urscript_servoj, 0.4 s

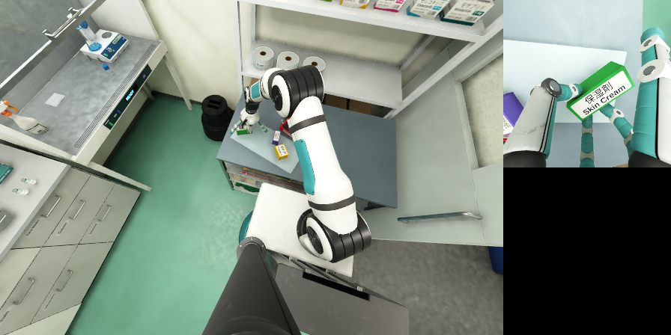R joints -37 59 81 10 39 4, 543 397 92, -5 10 -99, 91 42 0, 38, tips 0 -26 147, 103 -34 137, 16 22 147, -16 22 147, -102 -33 139. Torso joints 862. Base. Camera -3 208 931, 34 10 -93, 30 -95 0
servoj([-0.6405, 1.0293, 1.4082, 0.1781, 0.6826, 0.0714])
rq_move(194)
set_thumb([0.000, -0.026, 0.147])
set_index([0.103, -0.034, 0.137])
set_middle([0.016, 0.022, 0.147])
set_ring([-0.016, 0.022, 0.147])
set_little([-0.102, -0.033, 0.139])
set_torso([0.862])
set_base([0.000, 0.000, 0.0000])

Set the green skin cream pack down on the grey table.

servoj([-0.5021, 0.8386, 1.6908, 0.1874, 0.5584, 0.3500])
rq_move(218)
set_thumb([0.000, -0.021, 0.145])
set_index([0.100, -0.032, 0.139])
set_middle([0.015, 0.020, 0.146])
set_ring([-0.014, 0.018, 0.145])
set_little([-0.105, -0.034, 0.136])
set_base([0.000, 0.000, 0.0002])
